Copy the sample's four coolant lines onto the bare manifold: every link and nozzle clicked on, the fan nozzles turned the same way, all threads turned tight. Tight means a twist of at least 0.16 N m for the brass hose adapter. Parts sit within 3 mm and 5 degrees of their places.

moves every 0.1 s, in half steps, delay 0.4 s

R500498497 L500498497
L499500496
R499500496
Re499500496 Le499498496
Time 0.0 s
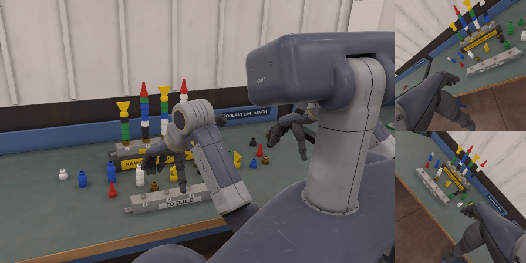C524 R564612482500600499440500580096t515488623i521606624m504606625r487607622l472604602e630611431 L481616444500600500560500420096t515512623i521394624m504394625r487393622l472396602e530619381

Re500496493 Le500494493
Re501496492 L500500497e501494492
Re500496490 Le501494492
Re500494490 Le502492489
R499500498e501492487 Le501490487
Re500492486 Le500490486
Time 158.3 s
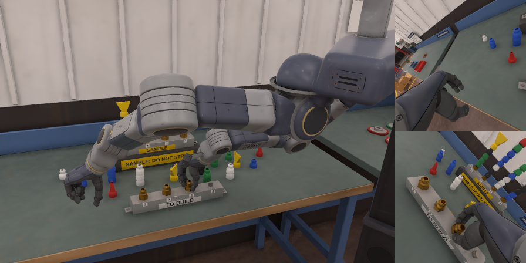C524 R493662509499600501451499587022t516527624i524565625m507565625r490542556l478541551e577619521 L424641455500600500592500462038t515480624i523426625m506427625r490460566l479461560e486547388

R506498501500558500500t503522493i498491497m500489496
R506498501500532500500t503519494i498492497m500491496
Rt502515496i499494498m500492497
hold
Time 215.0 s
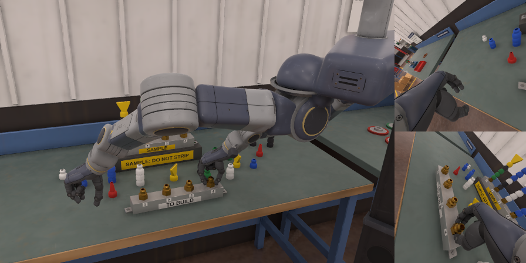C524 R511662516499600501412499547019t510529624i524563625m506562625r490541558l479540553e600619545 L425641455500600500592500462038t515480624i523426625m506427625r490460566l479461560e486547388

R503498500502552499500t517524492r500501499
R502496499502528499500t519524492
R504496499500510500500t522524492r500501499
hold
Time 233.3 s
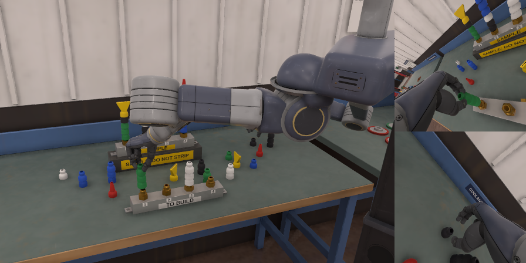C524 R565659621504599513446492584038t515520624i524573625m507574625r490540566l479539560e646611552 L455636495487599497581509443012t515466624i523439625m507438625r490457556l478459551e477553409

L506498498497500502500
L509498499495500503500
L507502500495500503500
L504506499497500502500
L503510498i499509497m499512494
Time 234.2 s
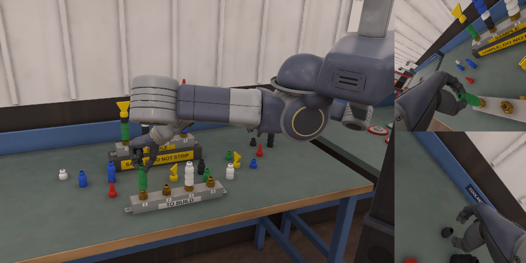C524 R565659621504599513446492584038t515520624i524573625m507574625r490540566l479539560e646611552 L457638495485599494581508442012t515466624i524439625m507438625r490457556l478459551e477554412

L502514496
L504520495
L504528492
L503534490t502480493i498509497m500510497
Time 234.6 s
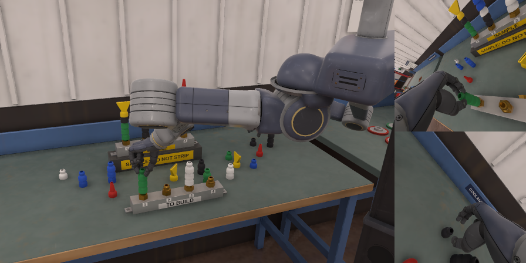C524 R565658621504599513446492584038t515520624i524573625m507574625r490540566l479539560e646611552 L457641495485599494581509442012t515466624i524439625m506438625r490457556l478459551e477556413

L506538491
L506538491
hold
L503528493
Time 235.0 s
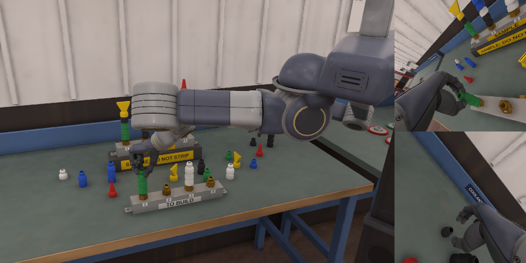C524 R566658621504599513446491584038t515520624i524573625m507574625r490540566l479539560e646611552 L457642495483598495581511442012t515465624i524439625m506437624r490457556l478459551e476557412

L504518495
L502510496
L503502498e500494507
Le500492503
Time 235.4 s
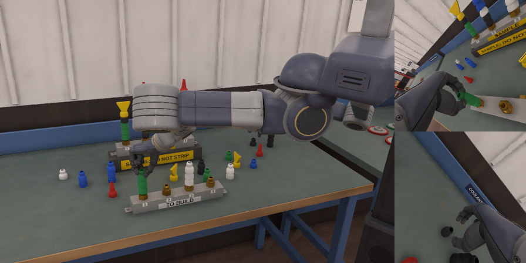C524 R566659621504599513446491584038t515520624i524573625m507574625r490540566l479539560e646611552 L457642495483598495581511442012t514465624i524438625m506437625r490457556l478459551e476558412

hold
L505502497
hold
R500502497t500504500i500496500m499496500 Lt501486495i499508498m500509496
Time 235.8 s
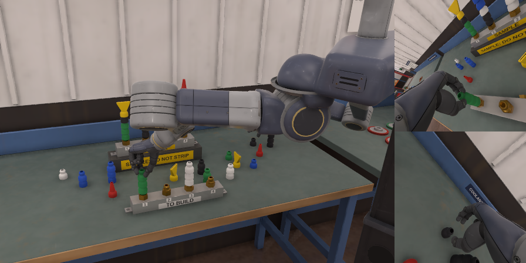C524 R565659621504599513446492584038t515520624i524573625m507574625r490540566l479539560e646611553 L457641495485599494581509442012t515465624i524439625m506437626r490457556l478459551e477556413

R499514498t500505500i500495500m499495500 Lt500495499i500503500m500503499
R498528497500498500500i500495500m500495500 Lt500501500i500499500m500499500
R498534497t500504500i500495500m500495500 Lt500502500i499498500m500498500
R500536497t500504500i500495500m500495500 Lt500503500i499497500m500497500
R502526499t500504500i500495500m500495500 Lt500504500i500496500m500496500
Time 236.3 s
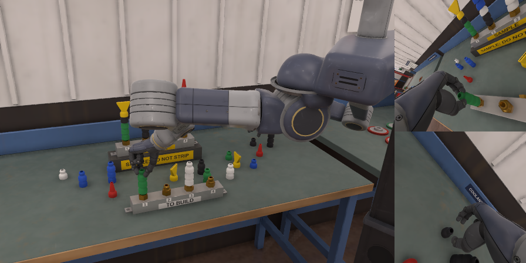C524 R565659621504599513446492584034t515522624i524571625m506572625r490540566l479539560e646612552 L457641495485599494581509442012t515465624i524438625m506437626r490457556l478459551e477556412

R502514499t500504500i500495500m500495500 L502498499t500513500i500489499m500490499r500502504l500501502
R500506497t500504500i500495500m500495500 L502478499t500511500i500488499r500501504l501502505
Rt500504500i500495500m500495500 L499454496i500493500m500495499r500502507l500501504
Rt500499500i499499500m500495500 L490442483502498499500i500499500
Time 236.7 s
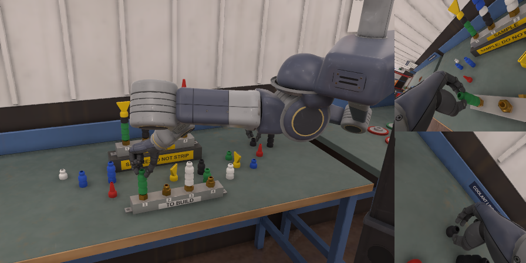C524 R565667620504599512445492583023t515527624i524565625m506565625r490540566l479539560e644614550 L457641495485599494581509442018t515468624i524435626m506434626r490457556l478459551e477556412

Rt501501500i499498500m500499500 L473446465500494497500m500501500r500500503l500500502e514454468
Rt501509497i499496498m500497498r500500499l500500499 L453468440501490494500i500502500r500500502e517484441
Rt502518495i499492498m500495497r500500497l500500497 L434488420503488493500r500500502e522510423
Rt502522493i498490497m499492496e500494507 L425502408504486492500l500500502e524510427
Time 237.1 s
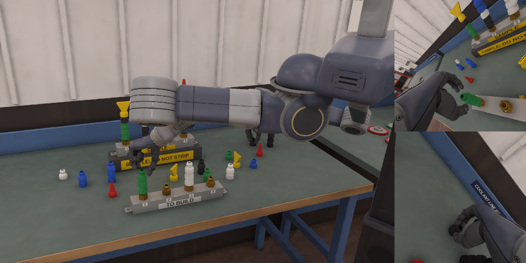C524 R565668620504599513445492583015t514530625i524560626m506560626r490540566l479539560e644614550 L457635494485599494581508442039t514479624i524424625m506426625r490459561l478460555e478551409

Ri498490497m499491496r500500497l501500497 L424506407505486494500r500500502e526500440
Ri498489496m499489496r500500497l501501497 L425510408505486494500e522502455
L428512411504486492500l501500501e520506462
Rr500500497l500500498 L431514412504486492500e515510470
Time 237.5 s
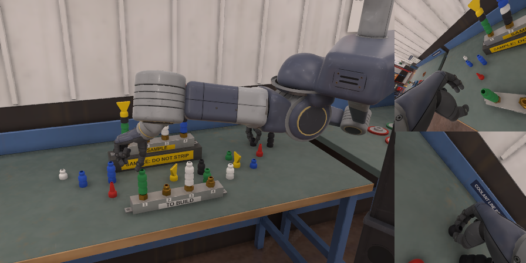C524 R565668620504599513445492583013t515531624i524559626m506560625r490540565l479539558e644614550 L445629480490599494586506449038t514479624i524426625m506426625r490459565l478460557e482549395

Rm500490495r499500497l500500498 L433516415504486495500e513516474
L443522425505488497500e507522483
Rr500501497l500501498 L457526442505492497500e501526492
L474524467502494499500
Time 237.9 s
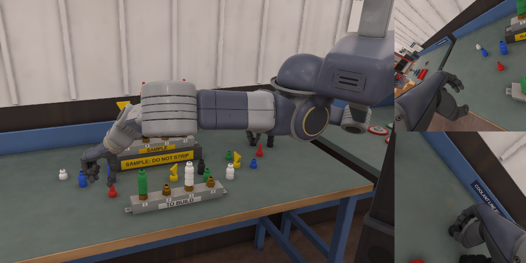C524 R565668620504599513445492583012t514532624i524559626m505559626r491540561l479540555e645614551 L428632461497600497591502459038t514479624i524427625m506426625r490459566l478460559e487550385

L492522489l500501501
Rr499501499l500501499 L499516498
L502508499
L502502499500500500500
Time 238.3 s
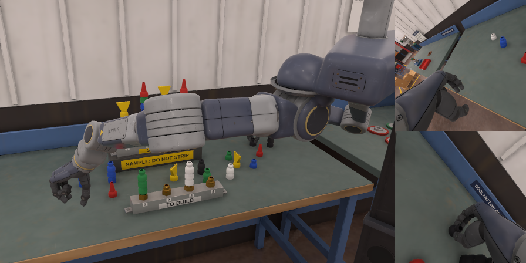C524 R565668620504599513445492583012t514532624i524559626m506559626r490540558l479540553e644614551 L416637446500600500594500466038t514479624i524427625m506426625r490459566l479460559e488555382

Rr500501499l500501499
hold
hold
hold
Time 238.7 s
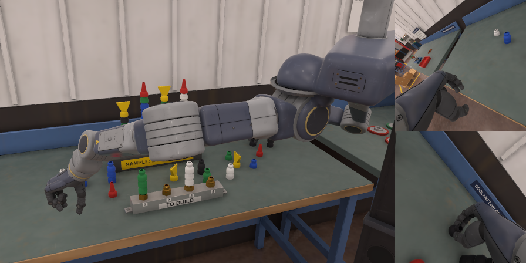C524 R565668620504599513445492583012t514532624i524558626m506559626r490541557l478541552e644614551 L415641445500600500594500467038t514479624i524427625m506426625r490459566l479461560e488556382

hold
R503500500 L503498500
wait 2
L503498500
hold
R503498500
R503480500
R498460494
R480450475500496500500
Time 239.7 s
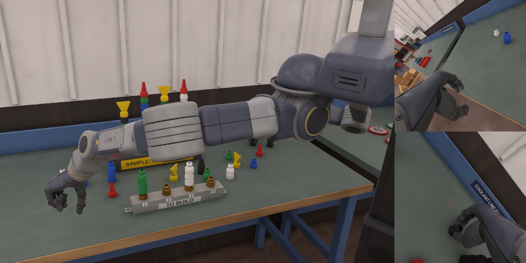C524 R565668620504599513445492583012t514532624i524558626m506559626r490542556l478542551e644614551 L416641446500600500594500467038t514479624i524427625m506426625r490459566l479461560e488556383

R460450450500490500500
R442456428500488500500e483496510
R430462415500486500500e474498511
R424466409500484500500e463500514
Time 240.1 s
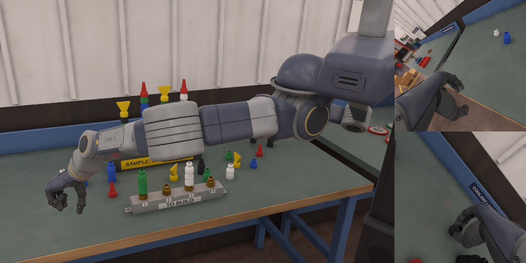C524 R563661618504599513444492583012t514532624i524558626m506559626r490542556l478542551e645612552 L416641446500600500594500467038t514479624i524427625m506426625r490459566l479461560e488556383

R423470408500484500500e454500515
R423470408500484500500e448498517
R425470408500484500500e441496517
R425470408498482501500e435492516
